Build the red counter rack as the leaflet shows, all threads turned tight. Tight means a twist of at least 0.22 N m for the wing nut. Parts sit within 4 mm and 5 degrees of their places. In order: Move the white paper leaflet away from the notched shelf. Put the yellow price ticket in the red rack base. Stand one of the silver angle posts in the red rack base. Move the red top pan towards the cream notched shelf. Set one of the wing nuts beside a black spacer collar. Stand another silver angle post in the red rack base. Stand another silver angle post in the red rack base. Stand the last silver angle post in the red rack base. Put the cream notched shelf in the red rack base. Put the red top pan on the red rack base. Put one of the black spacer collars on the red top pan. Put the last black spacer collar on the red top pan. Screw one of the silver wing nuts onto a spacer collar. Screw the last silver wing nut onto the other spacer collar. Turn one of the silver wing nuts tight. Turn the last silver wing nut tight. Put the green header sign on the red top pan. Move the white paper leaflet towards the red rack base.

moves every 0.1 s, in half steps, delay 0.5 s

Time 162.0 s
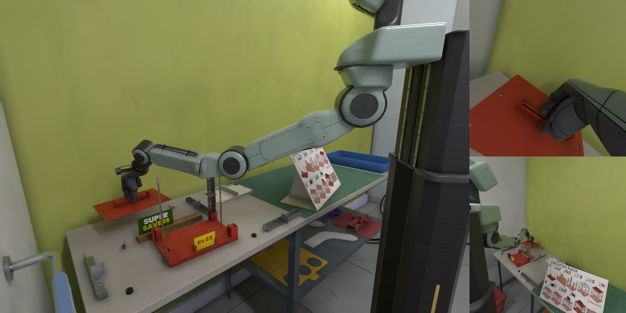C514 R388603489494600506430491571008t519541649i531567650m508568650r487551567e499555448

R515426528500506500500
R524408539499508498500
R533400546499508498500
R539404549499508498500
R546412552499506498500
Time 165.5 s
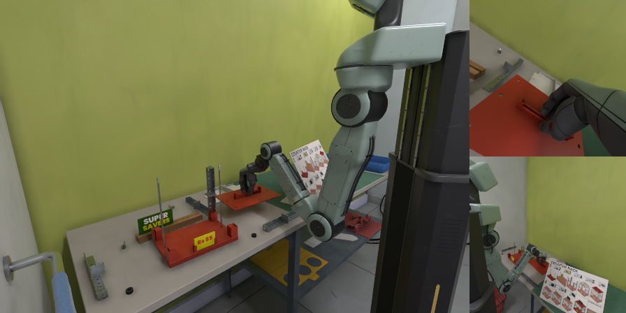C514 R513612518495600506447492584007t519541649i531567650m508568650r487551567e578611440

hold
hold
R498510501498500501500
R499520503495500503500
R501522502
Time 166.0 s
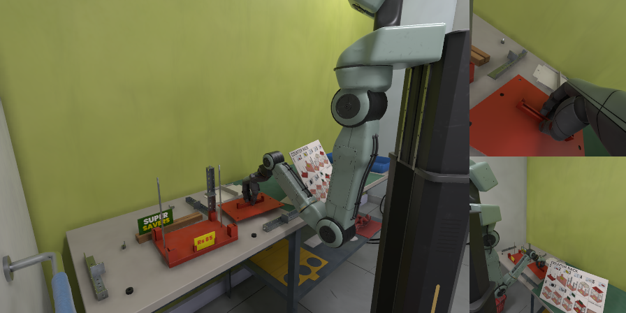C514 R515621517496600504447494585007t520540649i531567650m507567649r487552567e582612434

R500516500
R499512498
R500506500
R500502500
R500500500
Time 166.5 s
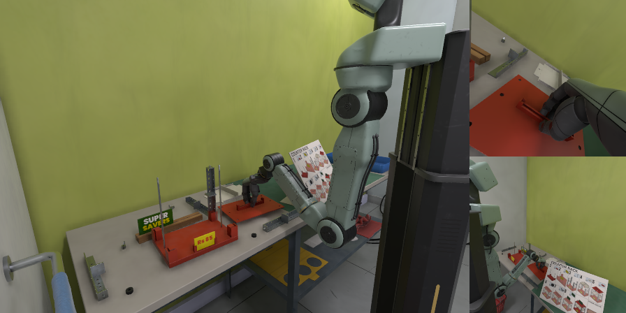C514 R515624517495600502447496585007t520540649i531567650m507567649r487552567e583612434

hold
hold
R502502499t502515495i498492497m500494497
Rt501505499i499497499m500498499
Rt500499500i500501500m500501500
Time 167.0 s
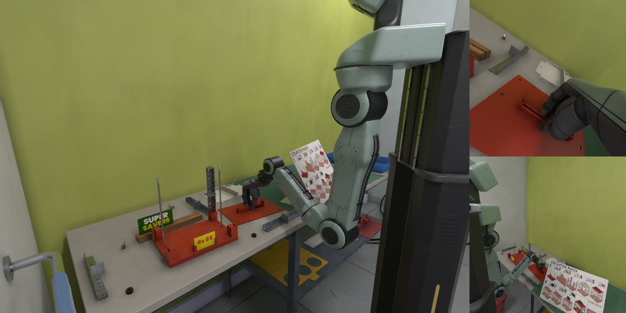C514 R515627517495600502447496585007t520540649i531567650m507567649r487552567e584612432

R500500500
R500498500t500499500i500501500m500501500
R500494500
R500478500t500497500i500503500m500503500
R497458499t500494500i500508500m500507500r500499503
R486438499503496501500t500492499i500511499m500510500r500499506
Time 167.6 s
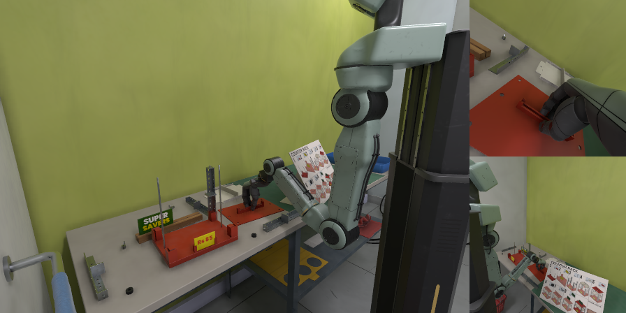C514 R515628517495600502447495585009t520540649i531568650m508568650r487552567e584612432

R472426501505494504500t500491499i500512499m500511500r500499506
R464426499506492506500t500495500i500508500m500508500r500499507
R464434499506492506500r500499506
R468448498504494507500r500498505
R477462497503496505500
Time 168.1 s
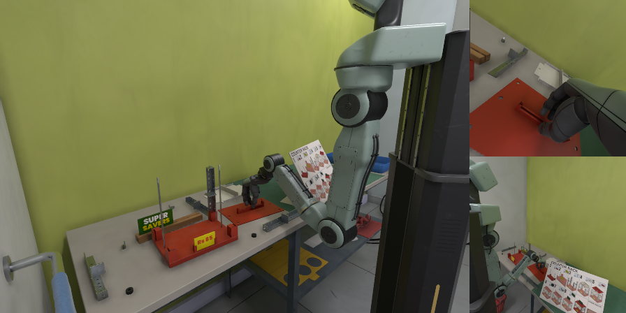C514 R515623517495600502447495585017t519536649i531572650m508572650r487552568e582612434

R488480500
hold
R500500500
hold
hold
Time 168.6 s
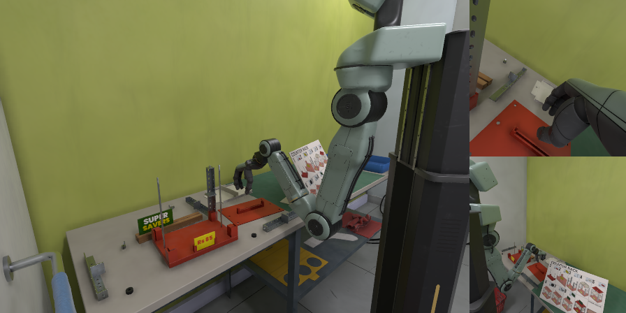C514 R506604517489599507442488581037t519528649i531584650m508583650r487549578e574610443

Rt500496501i499506502m500496498
Rt500484502i496519503m499480484
Rt501473501i494528501m499473464
Rt500465498i491531497m500477453
Rt500475497i493523495m501490460
Rt500485497i495512496m501497481
Rm501498492
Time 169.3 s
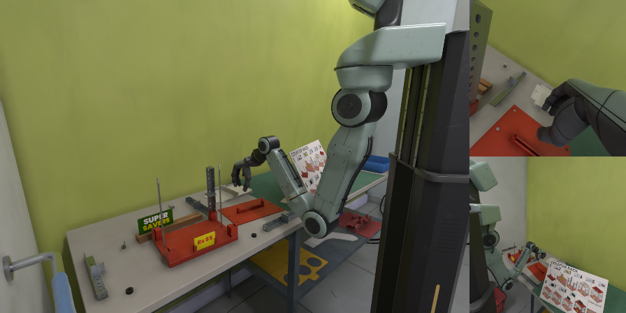C514 R504602517489599508442487580038t519527649i531586651m508583649r487548579e573609445

Ri499503499m500499495
R497498499501498502500t500502500i500499500
R480486498502494503500t500505501i500495500
R461472498506492506500t500508501i500491501
R437454497510488508500t500510501i500490500
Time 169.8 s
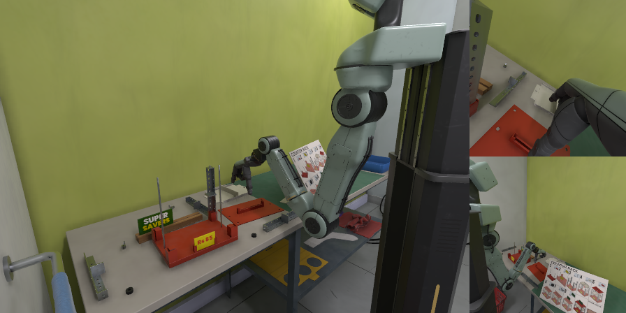C514 R504602517489599508442487580079t519489648i520622649m508553594r487548579e573609445

R416442493512482512500t500511500i500490500
R405434490514480515500t500511500i500489500
R400432486514478515500t500511500i500490496
R396434479513478513500t500509498i500490490
R397438474511478514500t500510492i501490485
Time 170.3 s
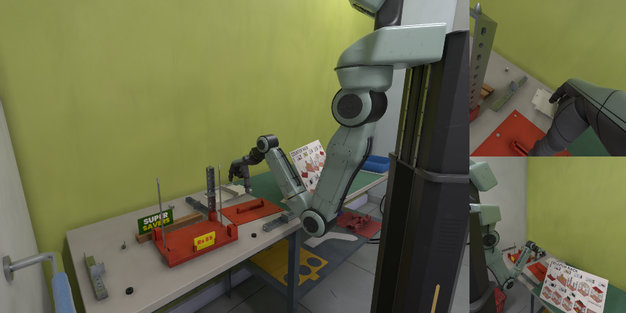C514 R500599517486599510439484578073t520492648i520616650m508552589r487548579e571609446

R401448465511480514500t501511485i502491485
R406456454512480512500t502510482i502491490
R410466441510480508500t502508488i502491496
R409476429509480506500t501508494i501491499
R409490417508480502500t500509498i500495500
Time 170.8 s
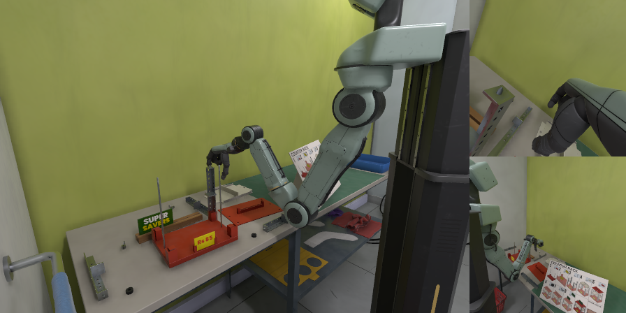C514 R473581514472594517429468562046t520509649i520598646m508552589r487548579e556603454

R411500412507478500500t500508499i500497500
R411508409505478497500t499496501i500498499
R414516410502478492500t500499499i501494498m500500498r500500498
R414524414501478486500t500499500i500499500m500500501r500500501
R417534417498478482500t501504500i500501501m500500501r500500501
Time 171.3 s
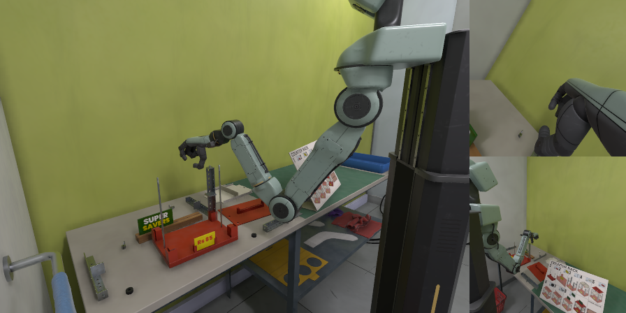C514 R446570500461590520422456544023t522525629i523583631m508552589r487548579e542597452

R417544422496476479500t501503500
R418552428495476477500t501503499i501497499m500500499r500500499
R429558438494476475500t500502500i500501500m501500500r499500500
R440562448495478477500i500501500r500500501
R449568456496478479500m500500501r500500501
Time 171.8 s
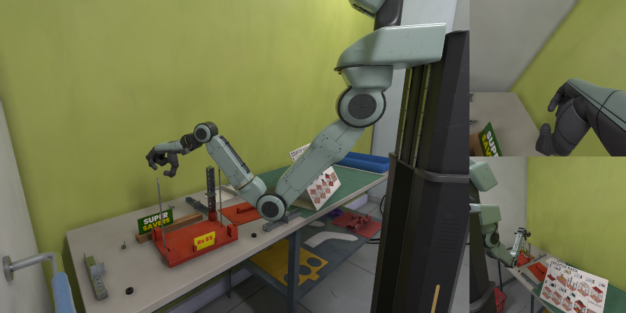C514 R422573475464592516411461525017t522529629i523577630m508552588r487548578e529591445

R460578461495478480500
R467586466494478483500
R479596473494478487500
R490604480496478490500
R500598488497482495500
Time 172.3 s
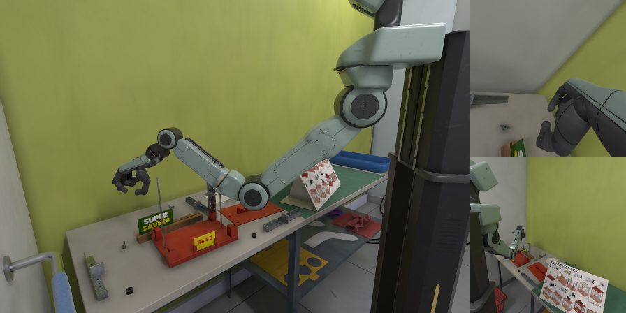C514 R402587456484598506402484505014t522533629i524579630m508552589r486548580e514579441

R502584496497490499500
R503564501498496501500
R504542502
R501520502
R501508502
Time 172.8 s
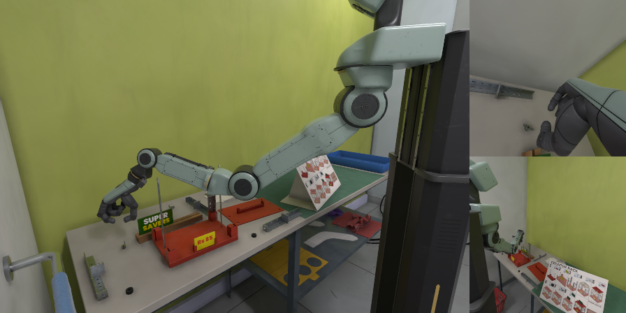C514 R394612446500600501401500484014t522533629i524580630m508552590r487548580e507570441

hold
hold
R500500500
hold
R500502500
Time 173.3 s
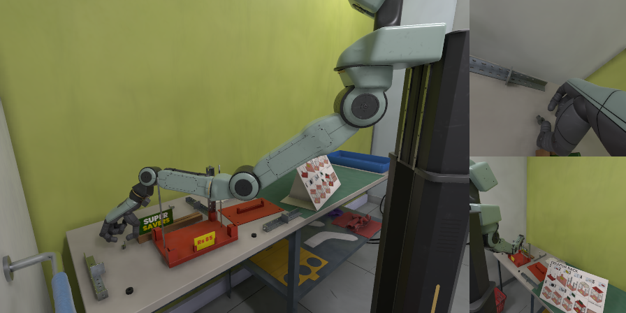C514 R395627445500600500402500479014t522533629i524580630m508552590r487548580e508571441

R498512501500498500500
R499524503
R499528503
R500528500
R500522500
R500514500
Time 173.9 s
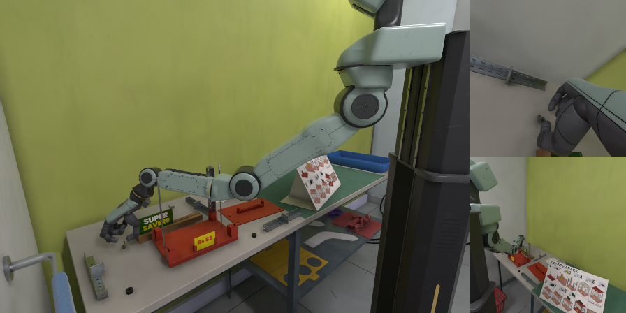C514 R395628445500600500402500479014t522533629i524580630m508552590r487548580e508571441

hold
hold
R501504502t500502500i500499501
R501504502500498500500t500505500i500495501
hold
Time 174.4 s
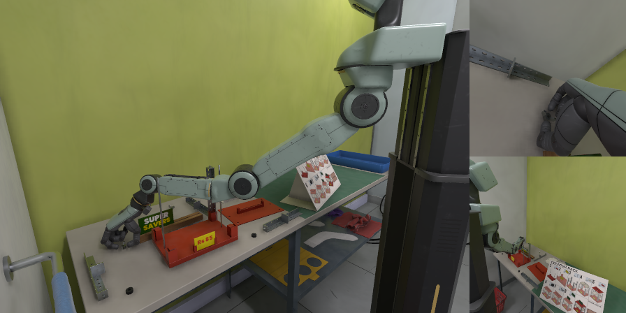C514 R394634446500600500402500479014t522533629i524580630m508552590r487548580e507570442

Ri500495500
Ri501495500
Rt500501500i501495500
Rt500502499i501495500
Rt500502500i500495501
Rt500499500i499500500
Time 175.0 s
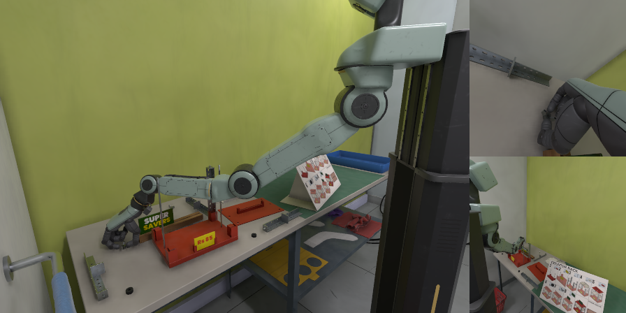C514 R394634446500600500403500478007t522537629i524576631m508552590r487548580e507570442

Rt500501499i500499499m500500499r500500499
R503500501t500504498i500497498m500499496r500500496
R500478500
R497452499i501496499m500500496r500500496
R500424493497504499500i500497499m500500496r500500497
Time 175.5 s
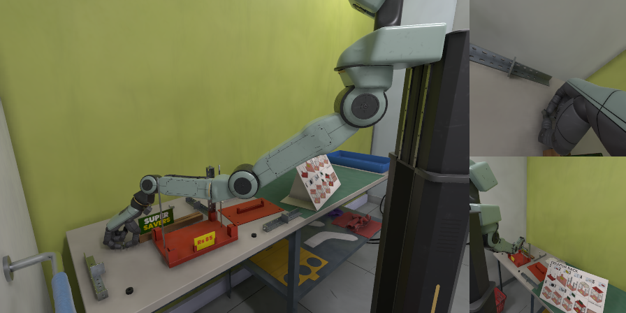C514 R394634446500600500403500478003t522539629i524570631m508552590r487548580e507570442

R508408486493508497500t500502500i500498500m500500496r500500497
R513404476495510496500m500500497r500501497
R518406461498512497500t500503499m500501498
R525420445501514497500i501497498m500501498r500501498
R533438431504516500500m500501498r500501498
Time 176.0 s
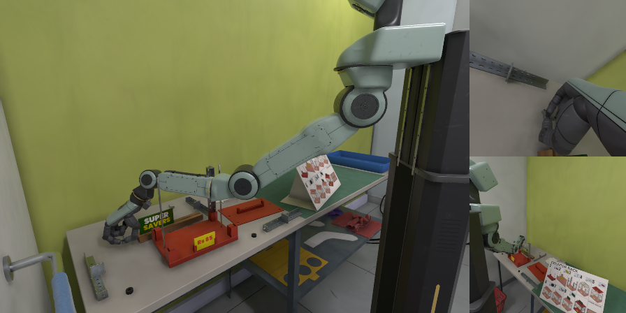C514 R394628446500600500402500478001t522540628i525569630m508552585r487548576e507571442

R545464416507520500500t501504498i501496498m500501497r500501498
R557490409508522502500m500501497r500501498
R570518412506522501500t501505498i500496498m500501497r500501498
R581540422503522501500r500501498
R587554435500522500500
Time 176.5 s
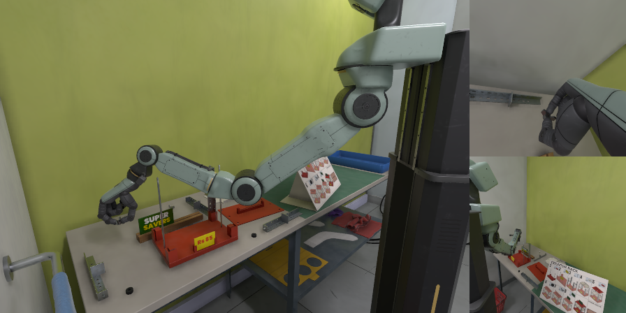C514 R399603435501600497401500490002t522540629i525569630m508553581r487550572e509573437

R588562444497520499500
R581566453498518497500
R573568458498516497500
R556564468498512497500
R538558481498506497500
